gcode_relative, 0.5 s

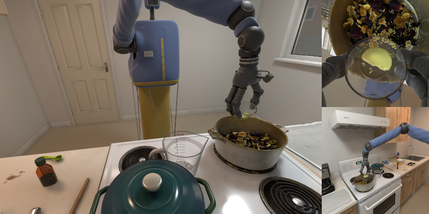R 815 293 194, -1 12 -99, 27 -95 -12, 72, tips 0 -49 176, 15 45 178, -15 46 178. Camera 1323 -110 464, -91 11 -41, 13 99 -4

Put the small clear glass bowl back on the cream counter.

G91 G1 X-1.1 Y-33.5 Z13.5 A-2.0 B-19.0 C0.5 S57.4
